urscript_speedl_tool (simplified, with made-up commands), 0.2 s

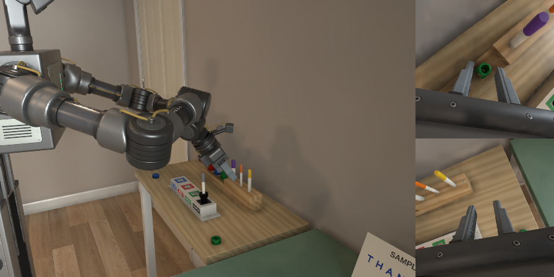R 61 409 995, 55 82 17, 29 0 -96, 29. L 44 498 1282, 54 80 -26, -43 0 -90, 36. Base. Camera 582, -1 28 96, 100 2 0

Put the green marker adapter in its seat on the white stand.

right: speedl(in_tool([0.000, 0.000, 0.000, 0.00, 0.00, 0.00]), a=5)
right: rq_move(187)
left: speedl(in_tool([-0.016, -0.001, 0.060, 0.00, 0.00, 0.00]), a=5)
left: rq_move(171)
set_base([0.000, 0.000, 0.00])
